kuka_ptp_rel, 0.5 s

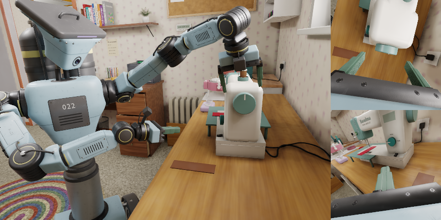R joints 63 -14 -79 81 -121 21 2, 330 365 877, 2 99 -16, 100 -2 0, 0. L joints -47 146 37 40 108 -108 131, 488 533 1056, -16 35 -92, 61 77 18, 100. Torso joints 98. Camera 1044 13 1210, -88 38 -30, 41 91 -5

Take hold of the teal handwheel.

R: PTP_REL {A1 -0.07, A2 -0.01, A3 -0.02, A4 -0.01, A5 -0.08, A6 -0.01, A7 0.00}
R: GRIP(0.2)
L: PTP_REL {A1 0.38, A2 -3.78, A3 -0.65, A4 6.86, A5 -0.55, A6 3.38, A7 4.04}
L: GRIP(96.0)
